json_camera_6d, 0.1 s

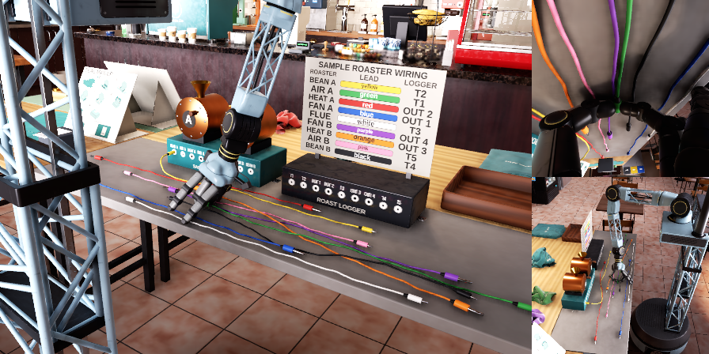R -178 80 1382, -41 78 47, -54 21 -82, 5, tips 0 -19 156, 30 117 163, 0 9 160, -30 112 167. Base. Camera 586, 3 -93 -36
{"arm": {"position": [-0.178, 0.080, 1.382], "rotation": [0.736, 0.587, -0.337, -0.539, 0.208, -0.816], "gripper": 0.005, "thumb": [0.000, -0.019, 0.156], "index": [0.030, 0.117, 0.163], "middle": [0.000, 0.009, 0.160], "ring": [-0.030, 0.112, 0.167]}, "base": [0.000, 0.000, 0.000]}

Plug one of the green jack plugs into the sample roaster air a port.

{"arm": {"position": [-0.179, 0.068, 1.377], "rotation": [0.735, 0.590, -0.335, -0.540, 0.210, -0.815], "gripper": 0.000, "thumb": [0.000, -0.011, 0.153], "index": [0.030, 0.110, 0.169], "middle": [0.000, -0.004, 0.152], "ring": [-0.030, 0.106, 0.171]}, "base": [0.000, 0.000, 0.000]}
